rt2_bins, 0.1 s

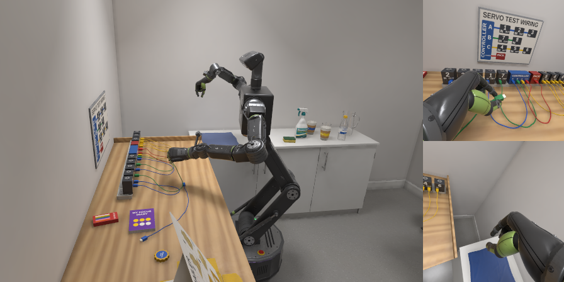R 371 -378 329, 4 4 -100, 86 -51 2, 7, tips 15 31 125, 15 63 125, 7 44 74, -10 40 66, -21 39 59. L 485 269 119, 45 -63 -64, -89 -35 -29, 2, tips 18 -34 125, 16 -57 126, 6 -45 62, -10 -43 56, -22 -42 51. Base. Camera 236 1775 781, 2 -94 -35, -100 -3 3

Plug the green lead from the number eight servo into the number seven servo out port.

0 128 128 128 128 128 128 237 128 128 128 128 128 128 128 128 128 128 128 128 128 128 128 128 128 128 128 128 128 255 128 128 128 128 128 128 128 128 128 128 128 128 128 128 128 133 112 133
